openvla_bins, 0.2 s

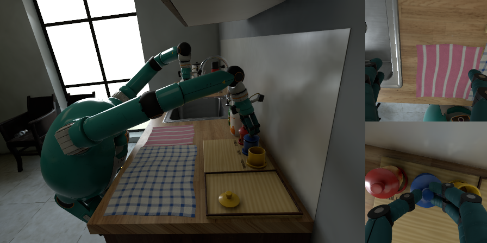R 270 38 775, 39 84 38, 17 34 -93, 10, tips 0 -14 145, 12 12 146, -12 14 146. L 32 -146 1074, 11 92 37, -7 38 -92, 126, tips 0 75 145, 12 -74 147, -12 -74 147. Base. Camera 456, -11 -92 -37

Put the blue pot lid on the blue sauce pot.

129 132 132 128 128 128 0 128 128 128 128 128 128 128 128 128 128 128 128 128 128 128 255 128 128 128 128 128 128 128 128 128 128 128 128
